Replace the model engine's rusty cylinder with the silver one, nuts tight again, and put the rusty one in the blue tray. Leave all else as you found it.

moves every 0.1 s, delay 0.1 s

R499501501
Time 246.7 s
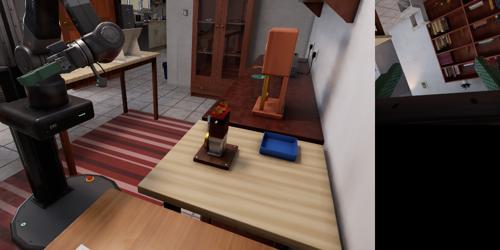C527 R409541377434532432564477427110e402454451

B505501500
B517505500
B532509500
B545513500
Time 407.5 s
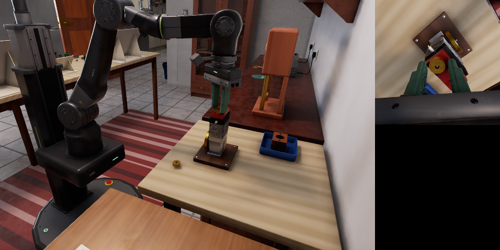C527 R527569411500600499439500579031e444507453

R499501500500447500500
R499500500500447500500
R499500500500447500500
R499500500500447500500
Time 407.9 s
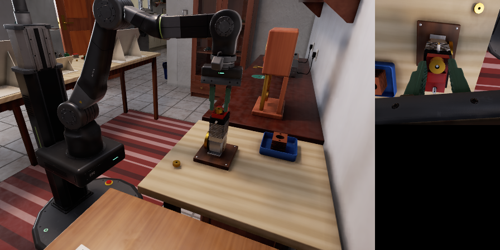C527 R527569411500600499401500513031e444506453

R499501500500447500500
R499501500500447500500
R499500501500447501500
R499500501500447501500
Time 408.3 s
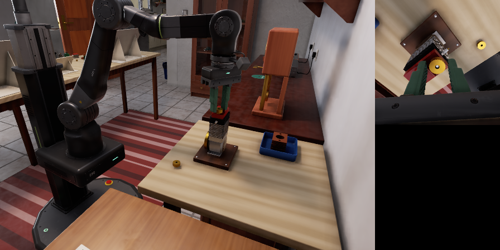C527 R527570411500600500421500439031e443506453

R499501500500447500500
R499501500500447500500
R499500500500447500500
R499500500500447500500
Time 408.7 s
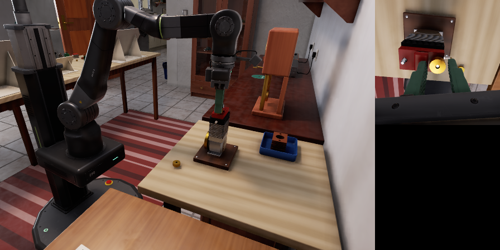C527 R527570412500600500487500401031e444507453

R498500500500447500500
R499501500500447500500
R499501500500447500500
R499501500500447500500
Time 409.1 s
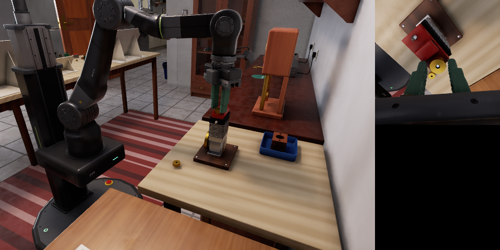C527 R527570411500600500561500421031e444507452

R499500501500447500500
R499500501500447500500
R499500500500447500500
R499501500500447499500
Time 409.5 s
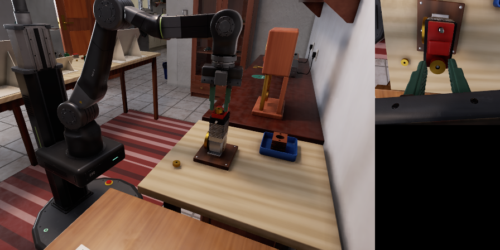C527 R527569412500600500599500487031e444507453

R499501500500447499500
R498500500500447500500
R499500500500459500500
R499501500500479500500
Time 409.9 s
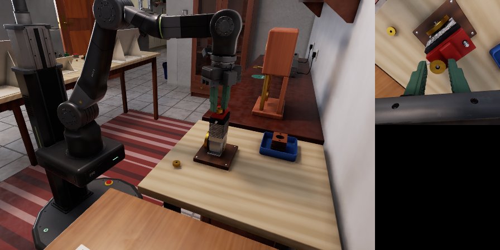C527 R526569411500600500580500560031e444507453

hold
hold
R499500500500501500469
hold
